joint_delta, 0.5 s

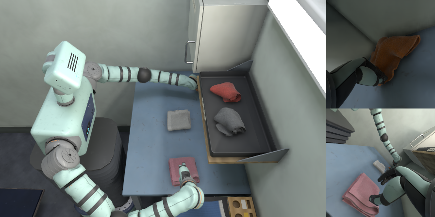R joints 48 46 -18 80 136 -106 -32, 524 -202 126, -1 27 -96, -4 96 27, 40, tips 13 13 104, 18 65 105, 3 66 105. L joints 62 38 -37 45 41 -87 103, 678 423 21, 5 9 -100, -50 -86 -10, 0, tips 14 -42 103, 19 -40 105, 5 -38 103. Torso joints 226. Base. Camera 464 -589 1072, -2 63 -77, 100 0 -2

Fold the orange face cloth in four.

R500500500500500500500501t500500500i500501500m500500500 L472537471616499449556500t502479489i496517491m499505497 B500500500
